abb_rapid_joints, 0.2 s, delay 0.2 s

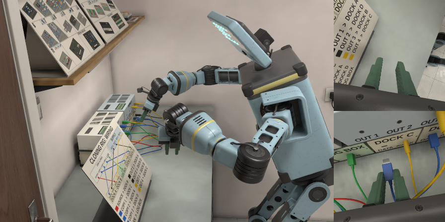R joints 100 42 -80 81 60 -68 45, 678 -284 88, 50 -1 -87, -3 -100 0, 16. L joints 99 72 -63 116 105 -80 -37, 452 291 201, 16 -44 -89, -98 -19 -8, 26. Torso joints 440. Base. Camera 279 1609 900, 13 -92 -37, -99 -12 -5
T_ROB_R: MoveAbsJ [100.3,41.7,-79.9,81.4,60.2,-68.0,44.6], vmax, fine, tool0;
T_ROB_R: g_MoveTo 15.8;
T_ROB_L: MoveAbsJ [99.0,72.2,-62.9,115.6,104.8,-79.7,-36.9], vmax, fine, tool0;
T_ROB_L: g_MoveTo 25.8;
Set_torso [439.9];
Set_base [0.0,0.0,0.0];

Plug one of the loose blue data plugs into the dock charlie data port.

T_ROB_R: MoveAbsJ [97.2,37.1,-80.1,72.1,59.0,-62.6,41.1], vmax, fine, tool0;
T_ROB_R: g_MoveTo 0.0;
T_ROB_L: MoveAbsJ [101.4,78.9,-61.2,113.1,102.0,-89.2,-21.4], vmax, fine, tool0;
Set_base [0.2,0.0,0.0];
